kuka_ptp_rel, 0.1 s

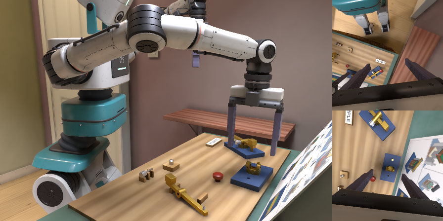R joints 110 25 -122 62 -62 80 -37, 589 -233 107, -1 0 -100, 91 -42 -1, 105. L joints 137 27 -108 88 -49 98 -123, 423 124 322, 0 0 -100, 0 100 0, 128. Torso joints 309. Base. Camera 444 -926 359, -13 97 -22, 99 14 0

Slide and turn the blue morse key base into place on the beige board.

R: PTP_REL {A1 -1.72, A2 -0.46, A3 -0.18, A4 -0.94, A5 -0.37, A6 -1.21, A7 0.72}
